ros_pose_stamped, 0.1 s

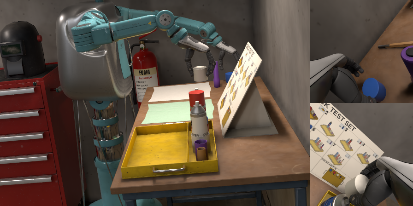R 479 -525 232, 0 0 -100, 99 -12 0, 40, tips 15 18 124, 21 73 125, 4 73 125. L 629 236 76, 0 0 -100, -97 26 0, 67, tips 15 -6 125, 21 -87 125, 3 -88 126. Base. Camera 482 -2186 595, -10 96 -27, 99 7 -12
right_pose: {position: {x: 0.4793, y: -0.5253, z: 0.2320}, orientation: {x: -0.750, y: -0.662, z: -0.001, w: 0.001}}
right_gripper: {position: 0.0397}
right_thumb: {thumb_x: 0.0149, thumb_y: 0.0181, thumb_z: 0.1242}
right_index: {index_x: 0.0206, index_y: 0.0729, index_z: 0.1252}
right_middle: {middle_x: 0.0043, middle_y: 0.0727, middle_z: 0.1253}
left_pose: {position: {x: 0.6288, y: 0.2363, z: 0.0759}, orientation: {x: -0.610, y: 0.792, z: -0.001, w: 0.000}}
left_gripper: {position: 0.0670}
left_thumb: {thumb_x: 0.0146, thumb_y: -0.0056, thumb_z: 0.1246}
left_index: {index_x: 0.0215, index_y: -0.0872, index_z: 0.1254}
left_middle: {middle_x: 0.0035, middle_y: -0.0881, middle_z: 0.1258}
base: {forward: 0.0000, left: 0.0000, turn_left: 0.000}

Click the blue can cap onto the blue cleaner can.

right_pose: {position: {x: 0.4737, y: -0.5796, z: 0.2350}, orientation: {x: -0.764, y: -0.645, z: 0.000, w: -0.001}}
right_gripper: {position: 0.0252}
right_thumb: {thumb_x: 0.0173, thumb_y: 0.0490, thumb_z: 0.1152}
right_index: {index_x: 0.0200, index_y: 0.0515, index_z: 0.1192}
right_middle: {middle_x: 0.0048, middle_y: 0.0611, middle_z: 0.1220}
left_pose: {position: {x: 0.6289, y: 0.2362, z: 0.0758}, orientation: {x: -0.610, y: 0.792, z: -0.001, w: 0.000}}
left_gripper: {position: 0.0672}
left_thumb: {thumb_x: 0.0147, thumb_y: -0.0058, thumb_z: 0.1246}
left_index: {index_x: 0.0214, index_y: -0.0874, index_z: 0.1254}
left_middle: {middle_x: 0.0035, middle_y: -0.0882, middle_z: 0.1258}
base: {forward: 0.0000, left: -0.0001, turn_left: 0.000}
